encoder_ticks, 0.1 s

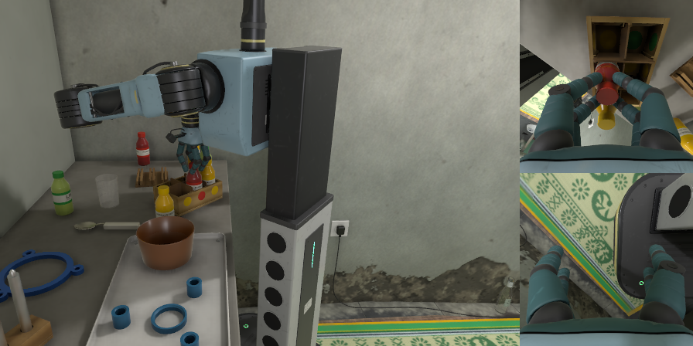R joints -19 12 -30 37 -162 27 106, -9 -258 431, -25 0 -97, 0 100 0, 112, tips 19 -66 131, 19 66 131, -19 66 131, -19 -66 131. L joints 77 23 -94 132 -105 90 104, 249 17 925, -1 -1 -100, 100 -10 -1, 13, tips 19 16 131, 19 -13 130, -19 -13 130, -19 13 130. Torso joints 721. Base. Camera -521 812 1359, 51 -77 -38, -83 -56 3
1828,2188,1705,2468,200,2358,3250,112,19,-66,131,19,66,131,-19,66,131,-19,-66,131,2922,2305,974,3548,854,3077,3232,13,19,16,131,19,-13,130,-19,-13,130,-19,13,130,721,0,0,2048

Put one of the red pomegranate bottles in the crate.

1828,2188,1705,2468,201,2358,3250,112,19,-66,131,19,66,131,-19,66,131,-19,-66,131,2924,2306,977,3549,857,3079,3232,32,18,24,132,19,-25,131,-19,-24,131,-19,24,131,721,0,0,2048
